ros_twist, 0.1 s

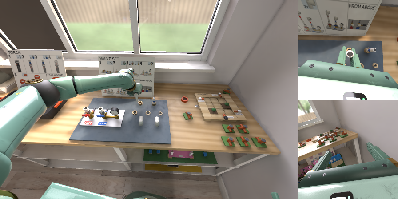R 237 -531 30, 98 -20 -7, -20 -98 -3, 110. L 639 188 135, 53 -4 -85, -8 -100 0, 15. Camera 146 14 595, 69 12 -71, 18 -98 0

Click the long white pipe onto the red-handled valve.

right_twist: {linear: {x: 0.000, y: 0.000, z: 0.000}, angular: {x: 0.00, y: 0.00, z: 0.00}}
right_gripper: {position: 0.110}
left_twist: {linear: {x: -0.117, y: 0.191, z: 0.081}, angular: {x: 0.00, y: 0.02, z: 0.39}}
left_gripper: {position: 0.008}
